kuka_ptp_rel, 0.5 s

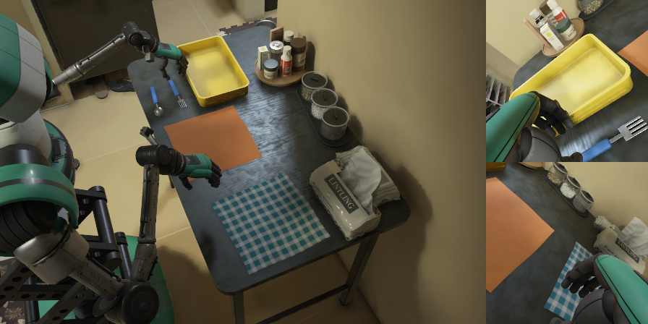R joints 30 28 -47 130 10 -96 48, 412 -48 112, 0 0 -100, 99 14 0, 42, tips 15 18 124, 21 75 125, 4 76 125, -12 76 122, -28 78 109. L joints 4 37 18 103 41 -72 -3, 481 449 67, 0 0 -100, -100 -5 0, 34, tips 15 -22 124, 21 -71 125, 4 -71 126, -12 -72 122, -28 -74 109. Torso joints 241. Base. Camera 278 -775 1127, 21 58 -79, 93 -37 -2

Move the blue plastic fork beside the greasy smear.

R: PTP_REL {A1 0.67, A2 -2.74, A3 -2.58, A4 -1.04, A5 -1.99, A6 -0.94, A7 0.52}
R: GRIP(41.8)
L: PTP_REL {A1 -0.71, A2 -1.11, A3 -0.92, A4 -2.18, A5 -0.74, A6 3.08, A7 -1.17}
L: GRIP(34.0)
